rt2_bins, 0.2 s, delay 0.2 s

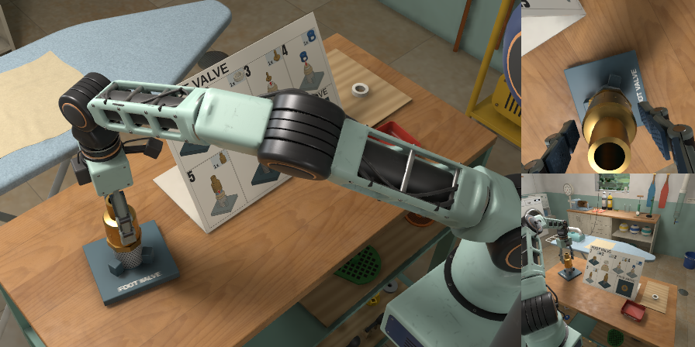R 534 390 150, 1 -1 -100, -98 20 -1, 78. Base. Camera -191 638 1097, 52 -41 -75, -61 -79 1

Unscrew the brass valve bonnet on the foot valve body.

0 128 128 128 128 128 128 186 128 128 128
